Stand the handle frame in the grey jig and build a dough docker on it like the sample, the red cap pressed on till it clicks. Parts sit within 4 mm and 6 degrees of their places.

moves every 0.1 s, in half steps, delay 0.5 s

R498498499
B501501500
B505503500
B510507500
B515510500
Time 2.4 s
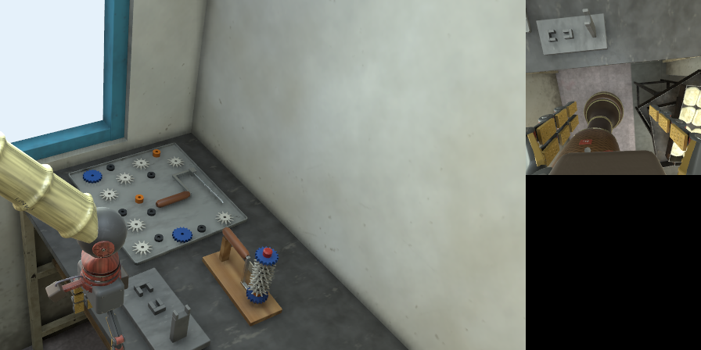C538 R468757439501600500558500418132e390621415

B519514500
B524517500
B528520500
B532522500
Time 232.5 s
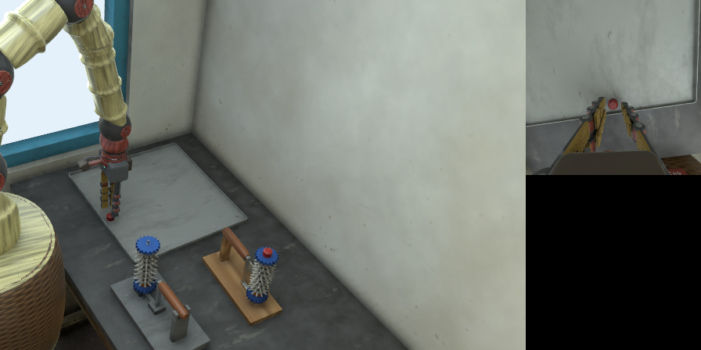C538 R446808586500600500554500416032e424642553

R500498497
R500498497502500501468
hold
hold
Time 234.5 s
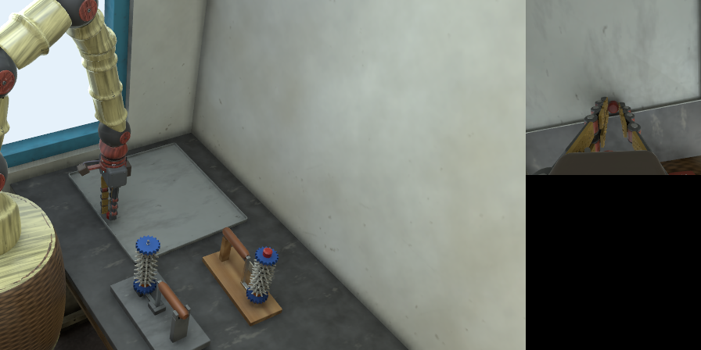C538 R445810585500600500549501413021e425644555

R550438423498462499500
R549438420498460499500
R550436418498460499500
R550436418497462500500
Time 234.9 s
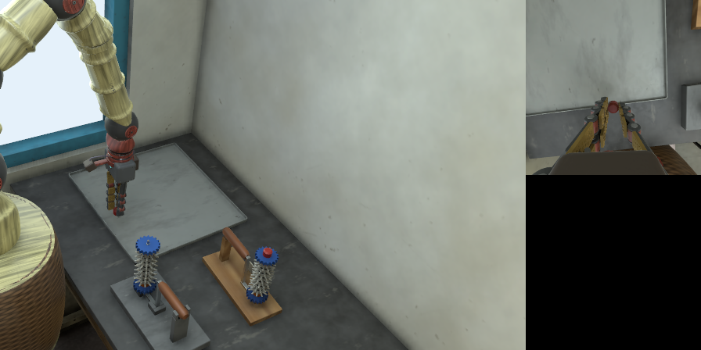C538 R453797574500600502557501418021e423634541

R551438421498462499500
R547444430498464499500
R541448436498468499500
R543446432497480500500
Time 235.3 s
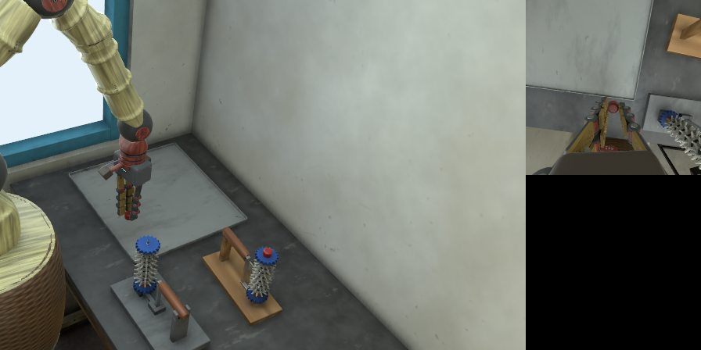C538 R462786560500600501575501434021e421626526

R546442427
R543448435498498499500
R533460450
R515478472
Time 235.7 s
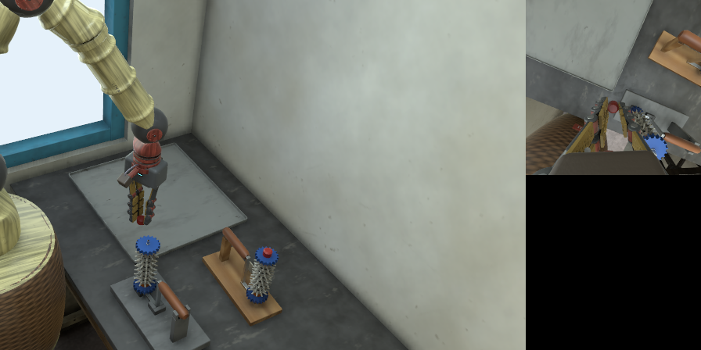C538 R473772542500600501591501459021e416621514

hold
hold
R500498500
hold
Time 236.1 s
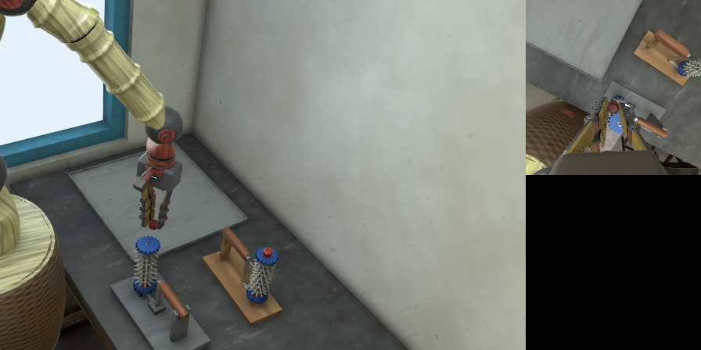C538 R481763530500600501593501464021e412618508

hold
hold
hold
hold
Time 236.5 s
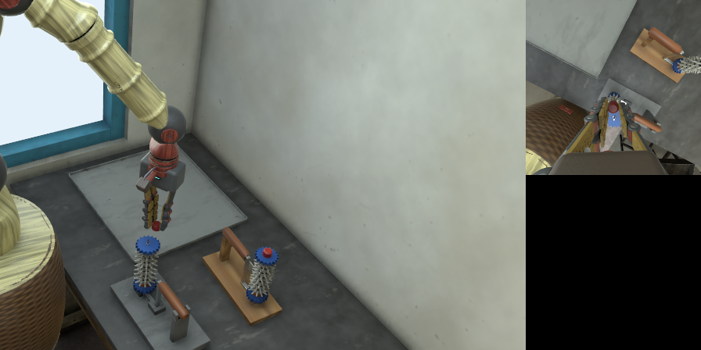C538 R483761527500600500593500464021e412618507

R491496479
R482498460
R479502453500500500500
R484506460
R492508477
R496512492
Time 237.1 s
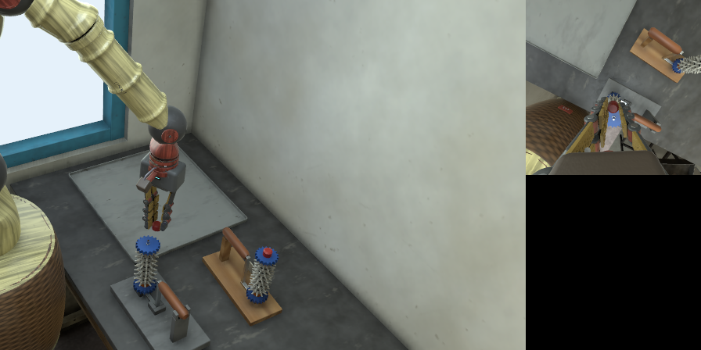C538 R484761527500600500593500464021e412618507

R498512499
R498510499
R498510499
R497512498
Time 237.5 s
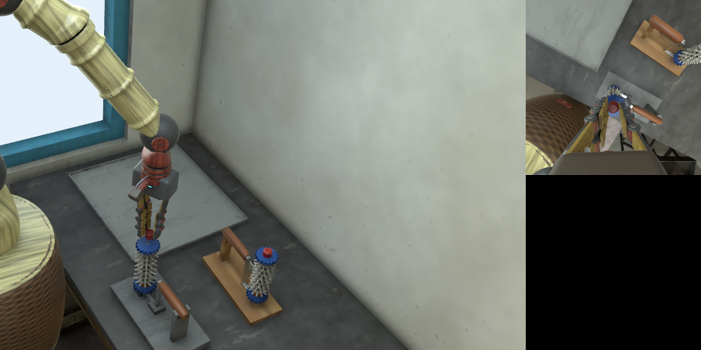C538 R481761520500600501593500464021e409617504

R498512499
R498516499
R498518499
R497518498
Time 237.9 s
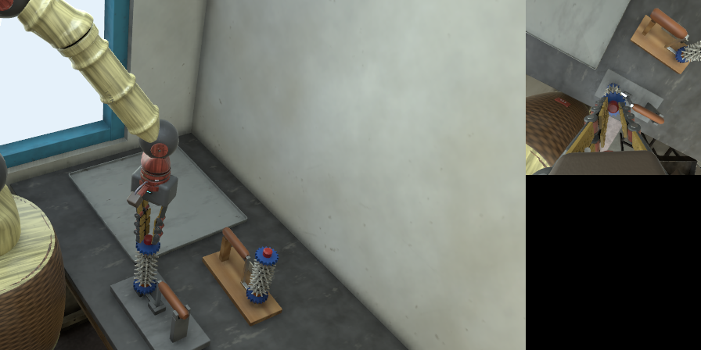C538 R480764518500600500593500465021e411618505

hold
hold
R497510498
R497504498
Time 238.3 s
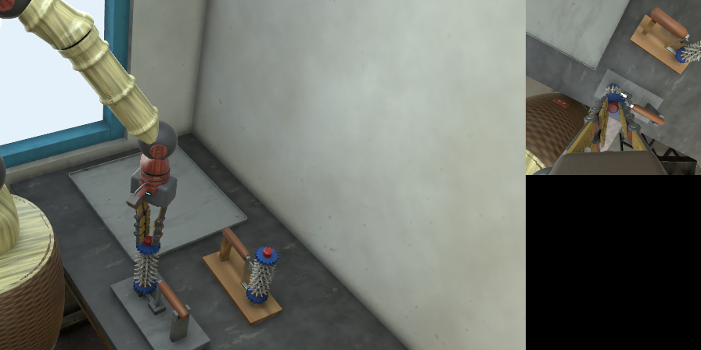C538 R480765518501600500593499464021e412618505

R497500498
R495494497
R495492497
R497488498
hold
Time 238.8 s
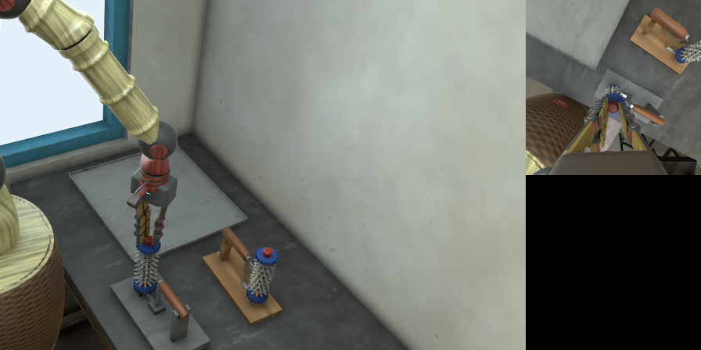C538 R480765518501600500593500464021e412618505

hold
hold
hold
hold
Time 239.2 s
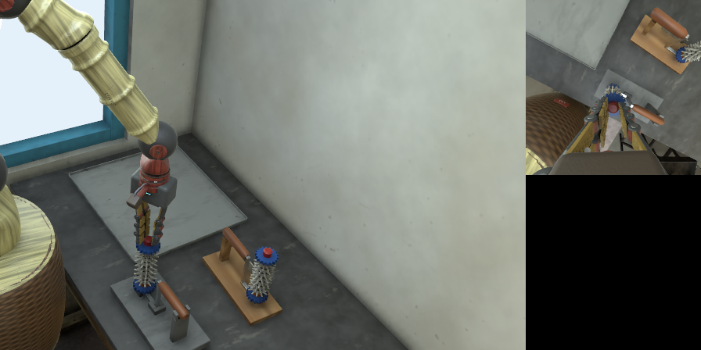C538 R480765518500600500594500465021e411618505

R497498500
R497502500499500502519
R496502499
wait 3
R498496499
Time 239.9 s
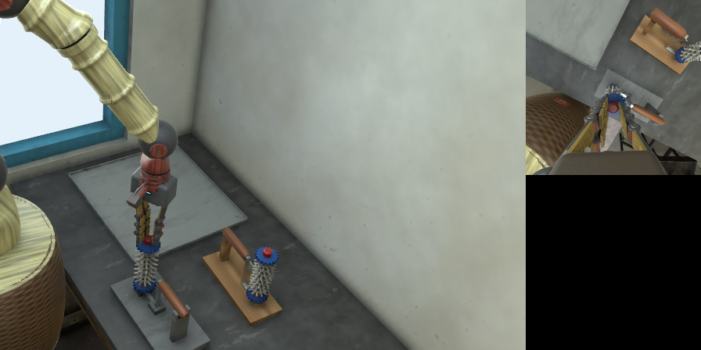C538 R480764518500600500594500465021e410618505

hold
hold
R498494499
R498472499
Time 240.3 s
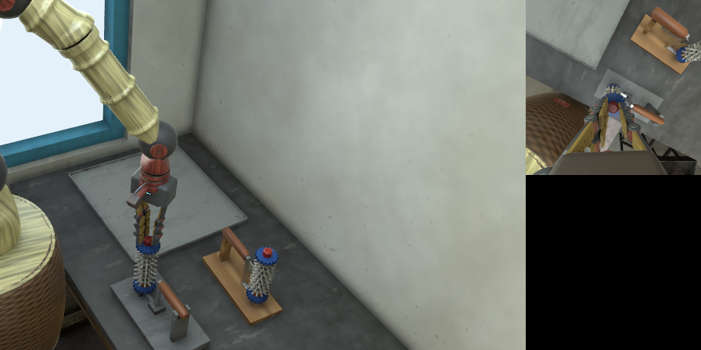C538 R480765518500600500594500465022e411618505

R499448502
R502432514
R508430527
R515438538
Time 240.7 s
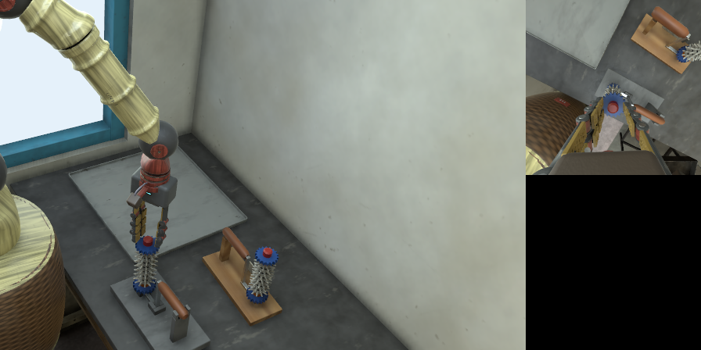C538 R480765518500600500594500465040e411618505

R515452538
R508472523
hold
hold
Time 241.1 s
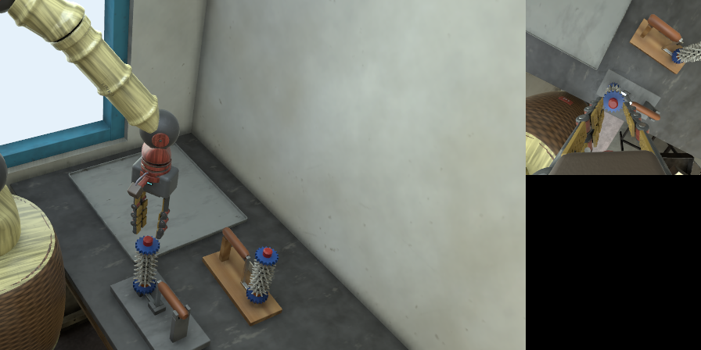C538 R480756519500600500594500465040e405616504

R498498496
hold
hold
hold
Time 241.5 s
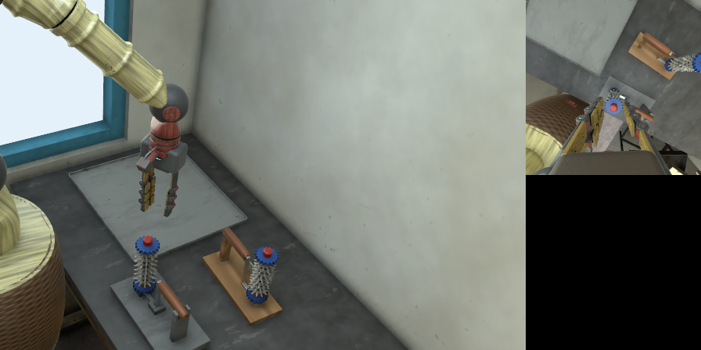C538 R483746526500600499594500465040e402614504

hold
hold
hold
hold
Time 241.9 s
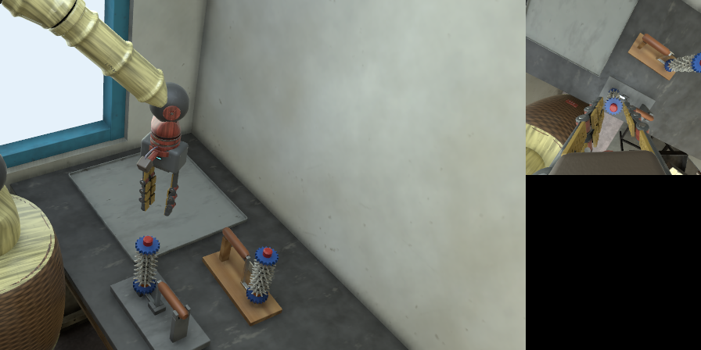C538 R483746526500600500594500465040e402614504

hold
hold
hold
hold
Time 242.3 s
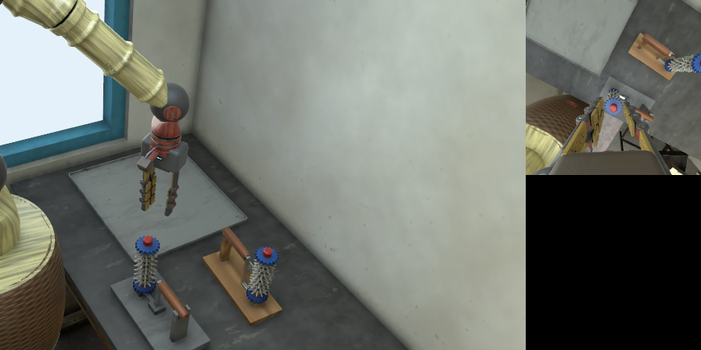C538 R483746526499600500594500465040e402614504

hold
hold
hold
hold
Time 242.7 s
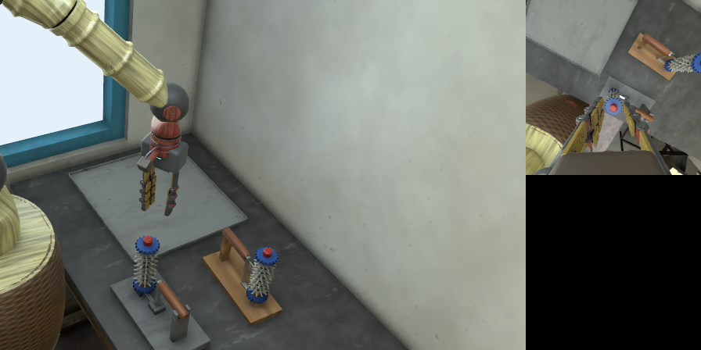C538 R483746526500600500594500465040e402614504

done
